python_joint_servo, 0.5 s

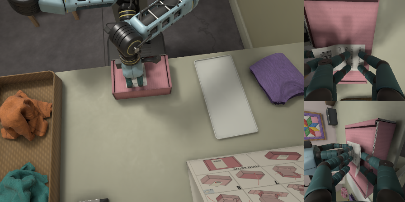R joints 75 14 -112 116 10 -96 -68, 459 7 875, 86 1 -51, -51 -1 -86, 24, tips 18 -19 131, 19 21 131, -19 19 131, -19 -19 131. L joints 76 8 -83 66 74 -88 -123, 532 5 862, 3 0 -100, 100 0 3, 16, tips 18 16 131, 19 -17 131, -19 -16 131, -19 16 131. Torso joints 673. Base. Camera 848 43 1507, -33 2 -94, 12 99 -2
right.servo_j([1.317, 0.249, -1.953, 2.019, 0.172, -1.676, -1.187])
right.gripper.move(0.024)
right.move_thumb(0.018, -0.019, 0.131)
right.move_index(0.019, 0.021, 0.131)
right.move_middle(-0.019, 0.019, 0.131)
right.move_ring(-0.019, -0.019, 0.131)
left.servo_j([1.320, 0.140, -1.445, 1.155, 1.283, -1.536, -2.143])
left.gripper.move(0.016)
left.move_thumb(0.018, 0.016, 0.131)
left.move_index(0.019, -0.017, 0.131)
left.move_middle(-0.019, -0.016, 0.131)
left.move_ring(-0.019, 0.016, 0.131)
torso.move(0.673)
base.move(0.000, 0.000, 0.000)

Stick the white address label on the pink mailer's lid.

right.servo_j([1.283, 0.244, -1.982, 2.205, 0.140, -1.880, -1.132])
right.gripper.move(0.031)
right.move_thumb(0.018, -0.020, 0.131)
right.move_index(0.019, 0.027, 0.133)
right.move_middle(-0.019, 0.020, 0.131)
right.move_ring(-0.019, -0.020, 0.131)
left.servo_j([1.334, 0.164, -1.434, 1.213, 1.290, -1.560, -2.114])
left.gripper.move(0.015)
left.move_index(0.019, -0.015, 0.131)
left.move_ring(-0.019, 0.017, 0.132)
